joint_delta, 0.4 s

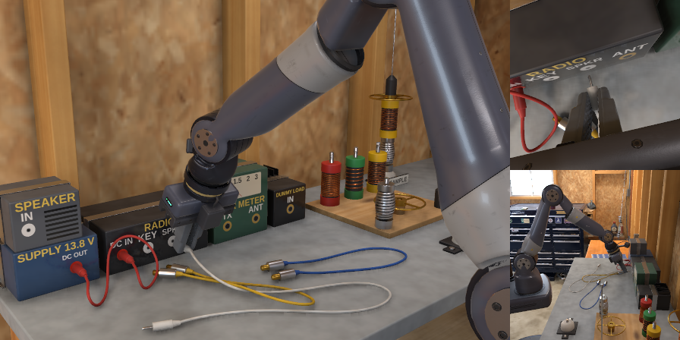R joints 9 32 93 -10 27 19, 581 -104 900, 45 -16 -88, -35 -94 -1, 11. Torso joints 433. Camera 42 581 1256, 49 -83 -26, -86 -51 0

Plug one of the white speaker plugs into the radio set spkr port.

R505522467509510487489
